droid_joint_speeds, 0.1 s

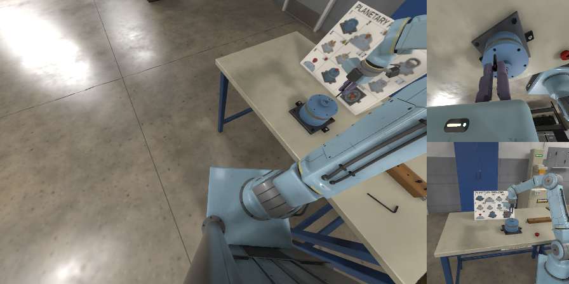R joints 58 26 29 95 -34 73 -149, 458 -305 1011, 0 0 -100, -97 -24 0, 9. Torso joints 462. Camera 2 188 1428, 43 3 -90, 6 -100 0

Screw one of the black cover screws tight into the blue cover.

[0.01, 0.00, 0.00, 0.05, 0.01, -0.06, 0.02, 1.00, 0.000]
